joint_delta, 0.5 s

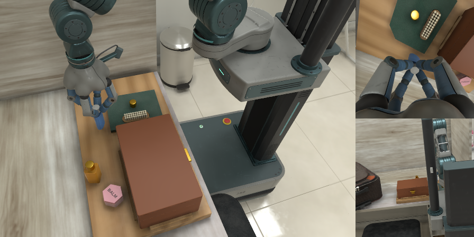R joints -22 10 22 115 0 43 -61, 558 136 128, 0 0 -100, 29 96 0, 16, tips 0 -18 157, 17 0 157, 0 17 157, -17 0 157. Torso joints 583. Base. Camera 503 663 698, -21 -59 -78, -96 27 5

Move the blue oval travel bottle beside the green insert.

R506498511507500485482485t500507497i489500495m500490495r511500495 B500500500
